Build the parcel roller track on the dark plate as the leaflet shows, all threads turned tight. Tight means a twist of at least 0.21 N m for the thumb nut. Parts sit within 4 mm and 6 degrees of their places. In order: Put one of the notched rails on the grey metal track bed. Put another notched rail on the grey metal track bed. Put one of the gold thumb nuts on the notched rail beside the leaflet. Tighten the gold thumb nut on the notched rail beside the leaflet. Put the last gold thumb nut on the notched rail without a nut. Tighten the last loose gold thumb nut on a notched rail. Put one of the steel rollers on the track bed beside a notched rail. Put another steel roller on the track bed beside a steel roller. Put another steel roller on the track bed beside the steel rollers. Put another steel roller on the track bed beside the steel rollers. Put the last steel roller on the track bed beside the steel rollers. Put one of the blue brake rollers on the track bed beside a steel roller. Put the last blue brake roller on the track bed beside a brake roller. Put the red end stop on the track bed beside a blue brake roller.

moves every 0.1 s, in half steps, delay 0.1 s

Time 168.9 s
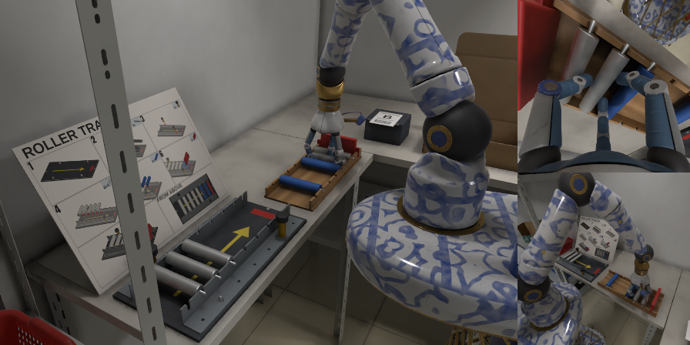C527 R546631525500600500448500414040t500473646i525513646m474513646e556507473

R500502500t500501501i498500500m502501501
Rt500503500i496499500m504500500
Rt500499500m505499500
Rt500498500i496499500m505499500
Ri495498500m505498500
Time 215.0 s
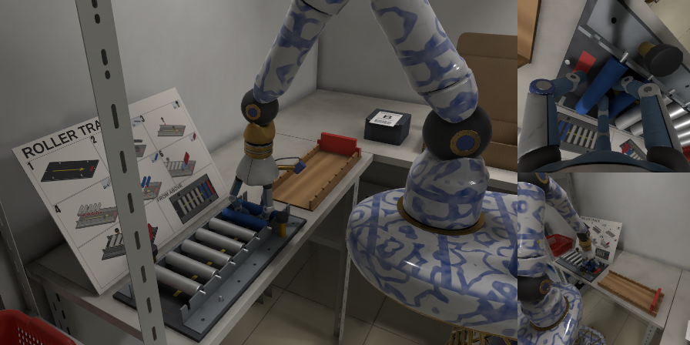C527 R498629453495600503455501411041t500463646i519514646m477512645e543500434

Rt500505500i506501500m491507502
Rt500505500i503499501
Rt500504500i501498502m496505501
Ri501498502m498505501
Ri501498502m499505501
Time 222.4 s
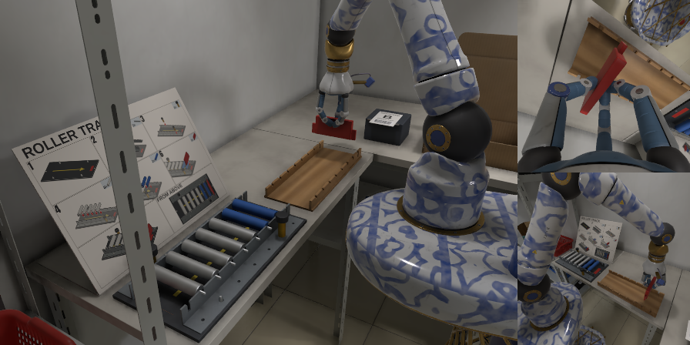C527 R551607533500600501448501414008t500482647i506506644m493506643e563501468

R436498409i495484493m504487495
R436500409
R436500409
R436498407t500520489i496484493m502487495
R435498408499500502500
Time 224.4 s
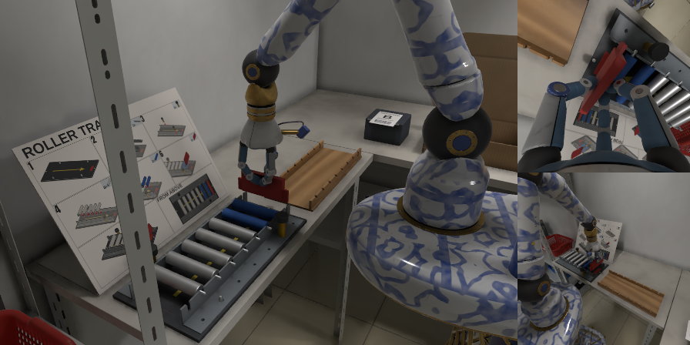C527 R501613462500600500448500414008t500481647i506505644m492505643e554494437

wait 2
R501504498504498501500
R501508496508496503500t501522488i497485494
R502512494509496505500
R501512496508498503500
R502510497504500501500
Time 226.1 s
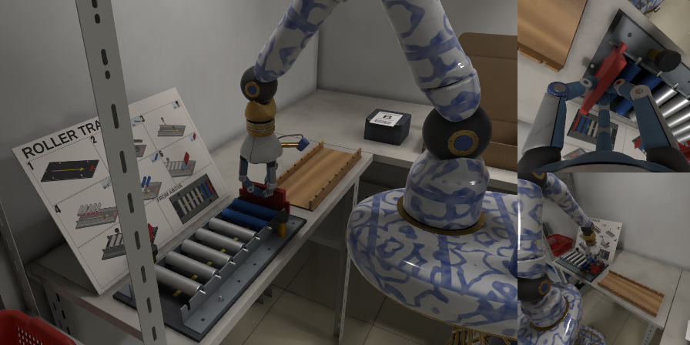C527 R502620461502600504451504413008t500481647i506505644m492505644e549497436

R500502500t500499500i501500500m499500500
Rt500498500m499500500
Rt500498500i502500500m498501500
Rt500498499i503501500m497501500
Rt500495499i508504500m492504500
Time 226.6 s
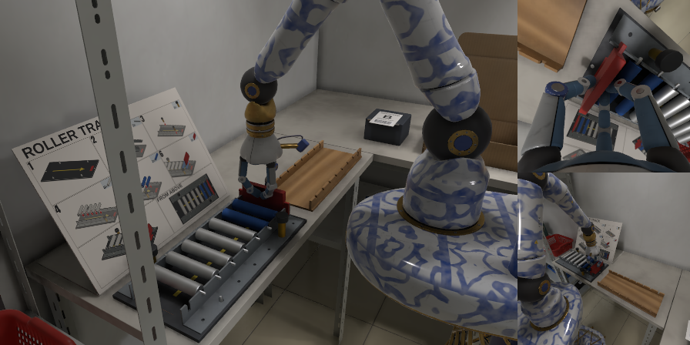C527 R502621462502600504451505413012t500478647i507507644m491506644e548497436

Rt500490499i518508501m487507502
Rt500492500i515507502m487506502
Rt500497500i511505502m490505502
hold
Ri502501501
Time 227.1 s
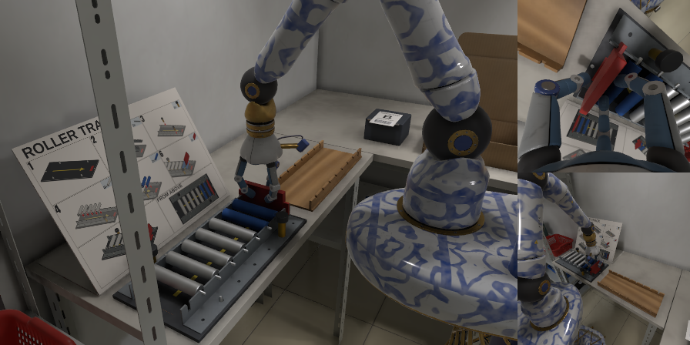C527 R502621462502600504451505413039t500469646i523514646m478513645e548497436

R500498500
R500490500
R500476500i501500500
R500456500m499500501
R500438500
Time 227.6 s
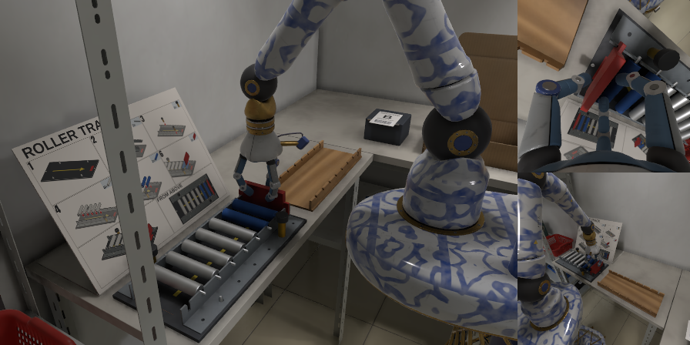C527 R502618462502600504451505413042t500470646i525515647m476514646e550496436

R502426507
R505424514
R511426529
R515430545
R520438562
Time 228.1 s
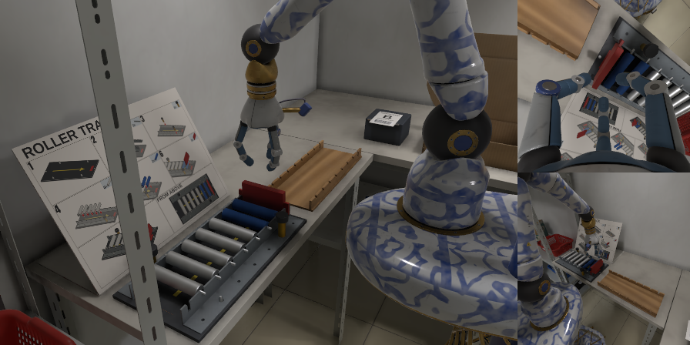C527 R503599465501600504451505413043t500470646i525515647m475514647e562491434

R524446573
R524456570
R522462560
R515474542
R510484526
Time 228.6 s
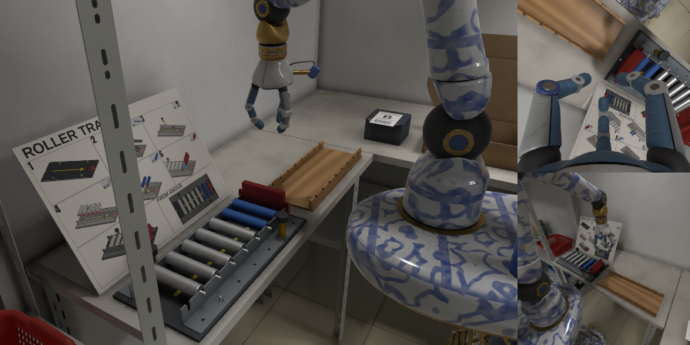C527 R509585482502600504451504413043t500470646i525515647m475514647e568490437

R503492512
hold
hold
hold
hold
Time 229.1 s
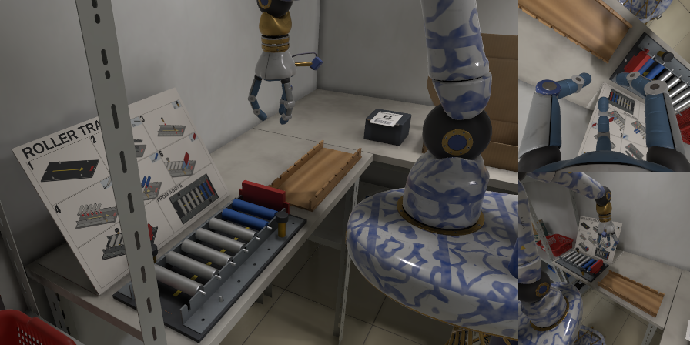C527 R510583486502600504450504413043t500470646i525515647m475514647e568490437

hold
hold
hold
hold
hold
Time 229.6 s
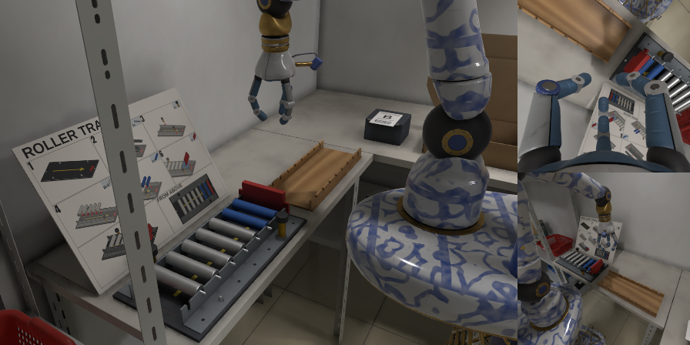C527 R510583486502600504450505413043t500470646i525515647m475514647e568490437

done
